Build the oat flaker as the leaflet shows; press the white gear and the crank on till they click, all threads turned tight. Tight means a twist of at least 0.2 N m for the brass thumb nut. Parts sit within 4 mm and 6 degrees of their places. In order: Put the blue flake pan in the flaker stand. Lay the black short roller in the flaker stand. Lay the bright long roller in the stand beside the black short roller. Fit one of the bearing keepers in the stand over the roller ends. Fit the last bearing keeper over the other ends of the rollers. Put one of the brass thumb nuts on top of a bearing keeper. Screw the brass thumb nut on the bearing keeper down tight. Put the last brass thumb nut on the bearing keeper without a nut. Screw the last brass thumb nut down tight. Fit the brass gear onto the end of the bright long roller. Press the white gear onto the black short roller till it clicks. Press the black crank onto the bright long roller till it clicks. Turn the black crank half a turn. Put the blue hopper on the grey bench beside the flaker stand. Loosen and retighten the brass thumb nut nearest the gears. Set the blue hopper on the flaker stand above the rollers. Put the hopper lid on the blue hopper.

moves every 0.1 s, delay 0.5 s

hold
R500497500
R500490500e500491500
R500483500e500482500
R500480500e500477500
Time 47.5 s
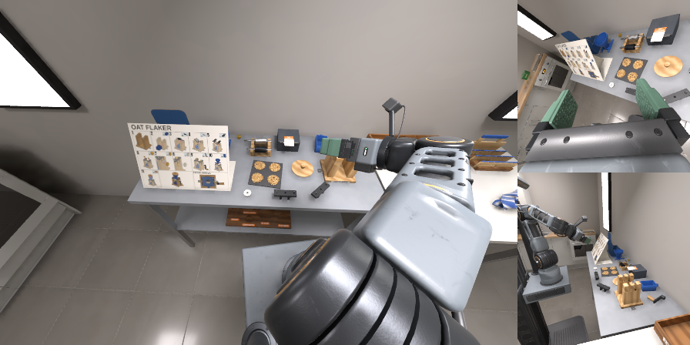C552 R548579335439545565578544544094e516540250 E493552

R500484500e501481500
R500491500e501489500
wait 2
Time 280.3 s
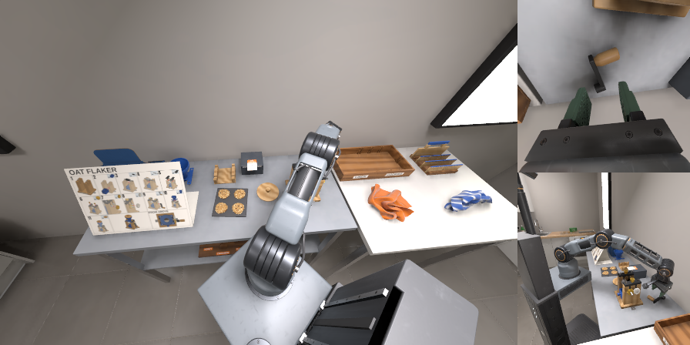C549 R569665423477597512409483463046e544586347 E456549

R499500500
hold
hold
hold
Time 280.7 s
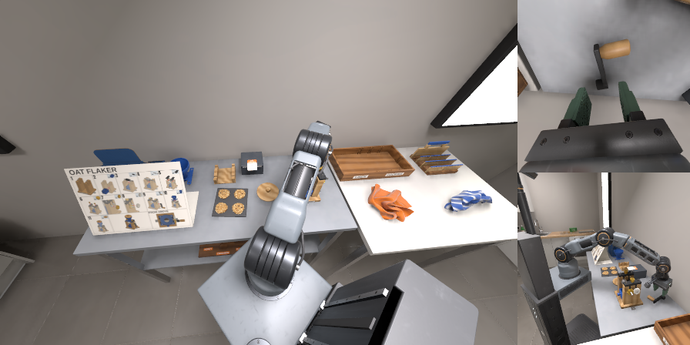C549 R567667427492599515410499457046e539585349 E456549

R500514499500499501500
R500528498
R500533498500499500500
R500527499500499500500
R499518499
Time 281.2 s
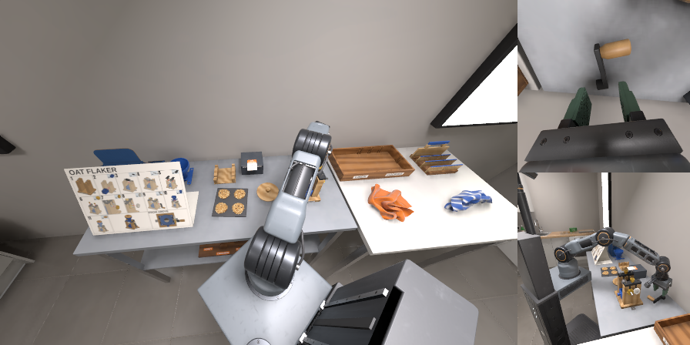C549 R567667427493599515410500457046e539585349 E456549

R500511500
R500504500
hold
hold
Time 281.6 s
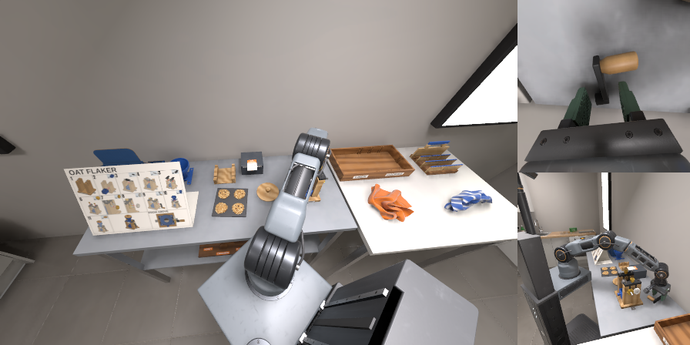C549 R567679426491599515411499455046e540591351 E456549

R500500500500500500460
R500500500500500500460
R500500500500500500460
hold
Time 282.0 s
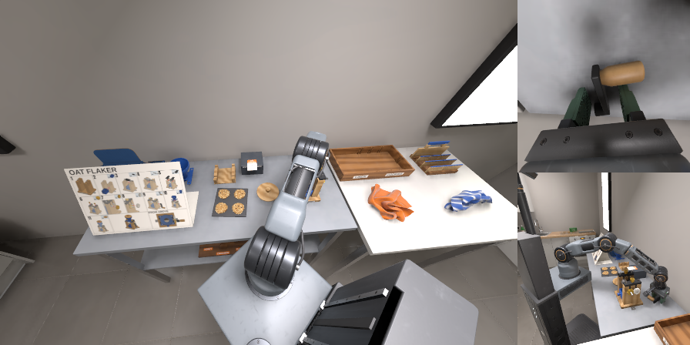C549 R567682426491598515411499455046e541593351 E456549

R500500500500500500460
R500500500500500500467
hold
hold
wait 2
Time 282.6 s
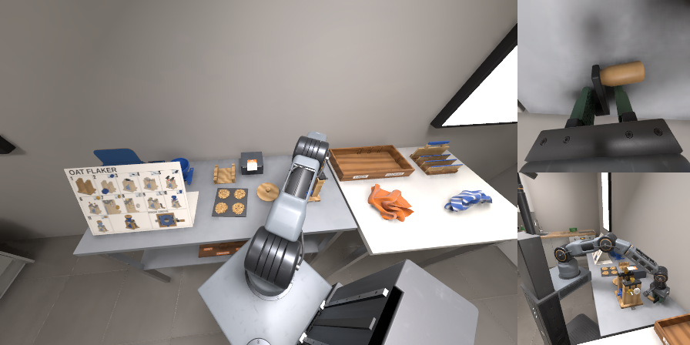C549 R567682426491598515411499455024e541593351 E456549

hold
hold
R500485500500501500500
R502471499500503502500
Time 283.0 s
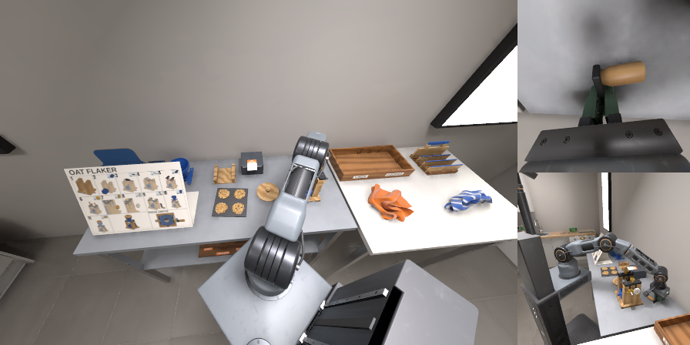C549 R567682426491598515411499455008e541593351 E456549

R509470498498514510500
R518480497496526518500
R523488497495532522500
R522489496495532522500
R521488496494532522500
R522488495494533523500
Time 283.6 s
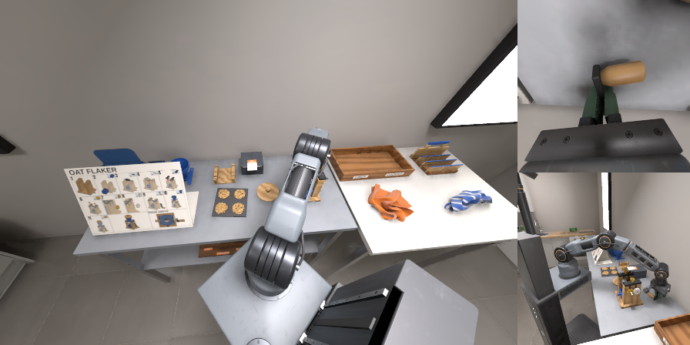C549 R569673426487598515407493463008e542589350 E456549

R521489491494533523500
R519488488494532523500
R515488485494531523500
R513489482494532524500
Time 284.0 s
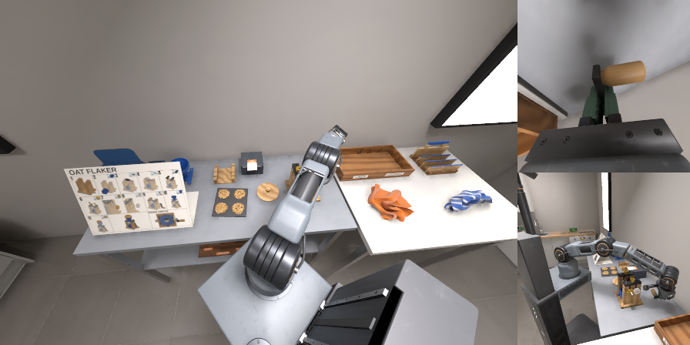C549 R577668425466592518406465505008e549596348 E456549

R511488480494531524500
R509488478494530525500
R508488478494530525500
R506489477495530525500
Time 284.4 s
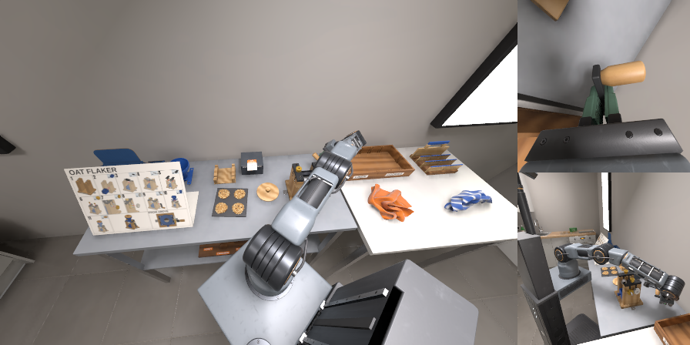C549 R586663420447578533442438552008e560601341 E456549

R503490476495529525500
R500490476496527525500
R499491476497527524500
R498491476498526524500
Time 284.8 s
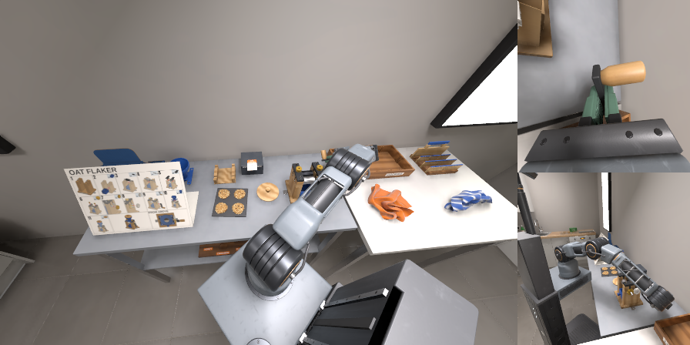C549 R590658411441560554497432573008e564590333 E456549

R497491476499525524500
R498492476499525524500
R498492475500524523500
R499492475501523523500
